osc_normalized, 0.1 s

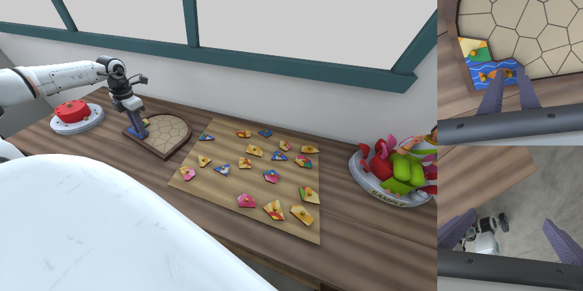R 320 -366 184, 0 0 -100, -42 -91 0, 128. L 359 612 40, 0 0 -100, 0 -100 0, 24. Base. Head 36 47. Camera 135 46 498, 55 40 -73, 58 -81 0

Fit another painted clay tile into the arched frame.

[0.000, 0.000, 0.000, 0.000, 0.000, 0.000, -1.00, 0.000, 0.000, 0.043, 0.000, 0.000, 0.000, 0.63, 0.000, 0.000, 0.000, 0.000, 0.000]
